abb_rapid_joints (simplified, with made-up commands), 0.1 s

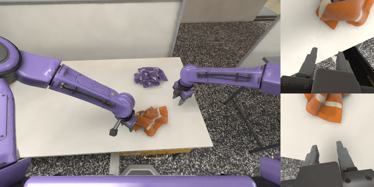R joints 113 42 47 102 -58 -71 -48, 500 -217 931, 0 0 -100, 89 46 0, 42. L joints 120 17 46 123 -66 -55 67, 351 64 921, -1 0 -100, -61 -79 0, 45. Torso joints 816. Base. Head 0 54. Camera 123 0 1522, 58 0 -81, 0 -100 0
T_ROB_R: MoveAbsJ [112.5,42.0,46.7,102.0,-58.1,-70.9,-47.5], v10, fine, tool0;
T_ROB_R: g_MoveTo 42.3;
T_ROB_L: MoveAbsJ [119.6,17.3,45.5,123.2,-65.6,-55.1,67.3], v10, fine, tool0;
T_ROB_L: g_MoveTo 45.3;
Set_torso [816.0];
Set_base [0.0,0.0,0.0];
Set_head [-0.1,54.4];

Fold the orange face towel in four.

T_ROB_R: MoveAbsJ [107.4,39.0,50.1,98.6,-59.9,-70.9,-59.1], v300, fine, tool0;
T_ROB_L: MoveAbsJ [116.0,12.2,47.1,119.2,-66.9,-54.8,69.3], v300, fine, tool0;
T_ROB_L: g_MoveTo 43.1;
Set_head [-0.2,54.4];
